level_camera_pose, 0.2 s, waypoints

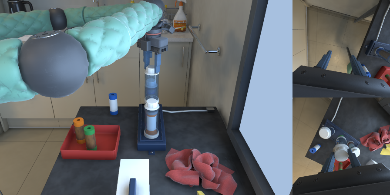R 23 354 879, 0 100 0, 73 0 -68, 41. L 21 415 1229, 0 100 0, 0 0 -100, 60. Camera 1416, 0 48 88, 100 0 0
R506589470500600500573500432041 L505604557500600500500500400060

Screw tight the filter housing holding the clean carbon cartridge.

R506599470501600499573499431031
